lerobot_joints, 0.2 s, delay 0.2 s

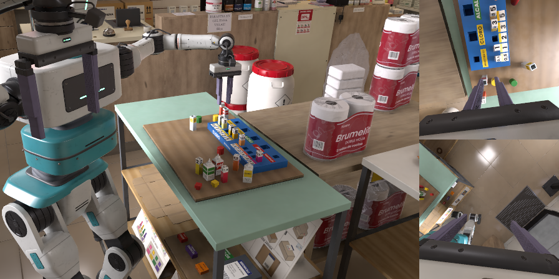R joints -19 142 43 74 -44 110 -158, 410 -332 458, 0 0 -100, 0 -100 0, 128. L joints 93 108 -90 85 -91 93 -60, 241 676 118, 0 -1 -100, -60 -80 1, 32. Torso joints 340. Base. Camera 986 -836 788, -42 79 -45, 87 49 3
{"right_j1.pos": -19.5, "right_j2.pos": 142.2, "right_j3.pos": 42.7, "right_j4.pos": 73.8, "right_j5.pos": -44.0, "right_j6.pos": 110.4, "right_j7.pos": -158.4, "right_grip.pos": 100, "left_j1.pos": 93.4, "left_j2.pos": 108.1, "left_j3.pos": -89.8, "left_j4.pos": 84.8, "left_j5.pos": -90.5, "left_j6.pos": 93.4, "left_j7.pos": -60.4, "left_grip.pos": 25, "t1.pos": 339.8, "forward.pos": 0.0, "left.pos": 0.0, "turn_left.pos": 0.0}

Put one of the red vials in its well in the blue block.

{"right_j1.pos": -19.5, "right_j2.pos": 142.2, "right_j3.pos": 42.7, "right_j4.pos": 73.6, "right_j5.pos": -44.0, "right_j6.pos": 110.5, "right_j7.pos": -158.5, "right_grip.pos": 100, "left_j1.pos": 93.4, "left_j2.pos": 106.9, "left_j3.pos": -93.3, "left_j4.pos": 67.2, "left_j5.pos": -90.8, "left_j6.pos": 89.9, "left_j7.pos": -76.0, "left_grip.pos": 25, "t1.pos": 338.9, "forward.pos": -0.3, "left.pos": 0.0, "turn_left.pos": 0.0}
